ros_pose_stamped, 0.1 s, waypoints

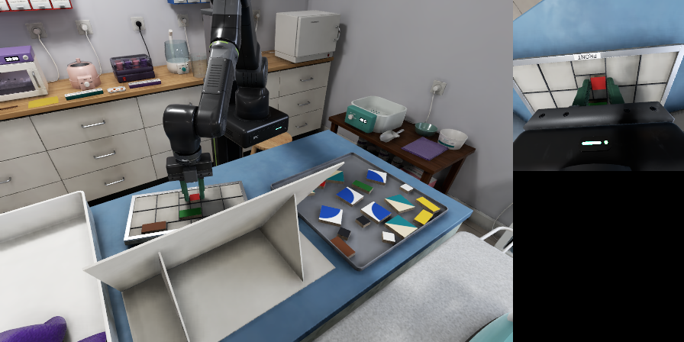R 384 -469 35, 0 0 -100, 44 90 0, 31. Base. Camera 944 -711 541, -62 52 -58, 64 77 1
pose: {position: {x: 0.3840, y: -0.4694, z: 0.0350}, orientation: {x: -0.226, y: -0.974, z: 0.002, w: 0.001}}
gripper: {position: 0.0314}
base: {forward: 0.0000, left: 0.0000, turn_left: 0.000}

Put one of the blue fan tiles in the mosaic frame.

pose: {position: {x: 0.3840, y: -0.4694, z: 0.0410}, orientation: {x: -0.226, y: -0.974, z: 0.002, w: 0.000}}
gripper: {position: 0.0674}
base: {forward: 0.0007, left: 0.0002, turn_left: 0.000}
